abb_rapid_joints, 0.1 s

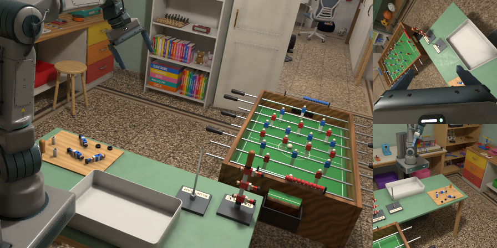R joints -59 1 -72 90 -26 76 -58, 474 -188 592, 14 -49 -86, -71 55 -43, 110. Torso joints 576. Base. Camera -711 -593 1011, 87 14 -46, 24 -96 15
MoveAbsJ [-58.5,1.3,-71.5,89.5,-25.9,75.7,-57.8], vmax, fine, tool0;
g_MoveTo 110.0;
Set_torso [576.0];
Set_base [0.0,0.0,0.0];

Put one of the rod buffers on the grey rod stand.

MoveAbsJ [-53.8,9.6,-65.0,89.1,-25.6,70.7,-68.3], vmax, fine, tool0;
